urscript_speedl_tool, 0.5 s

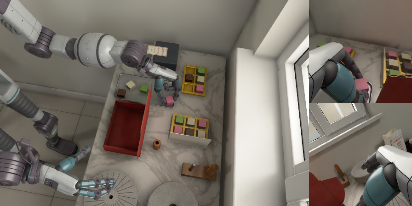R -143 820 188, 71 50 50, 62 -11 -78, 119, tips 21 -14 152, 30 130 154, 6 130 155. L 111 960 518, 18 82 -55, -95 -1 -32, 14, tips 21 -34 153, 23 -82 155, 9 -54 86. Base. Camera 1792, 4 89 46, 100 -5 0

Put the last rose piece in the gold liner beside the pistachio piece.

speedl(in_tool([0.000, 0.000, 0.000, 0.00, 0.00, 0.00]), a=5) # right
rq_move(0) # right
set_thumb([0.000, 0.000, 0.000]) # right
set_index([0.000, 0.000, 0.000]) # right
set_middle([0.000, 0.000, 0.000]) # right
speedl(in_tool([0.031, -0.047, -0.119, 0.21, -0.01, -0.28]), a=5) # left
rq_move(255) # left
set_thumb([-0.001, -0.003, -0.001]) # left
set_index([-0.001, 0.004, -0.001]) # left
set_middle([0.000, -0.001, -0.002]) # left
set_base([0.000, 0.000, 0.000])
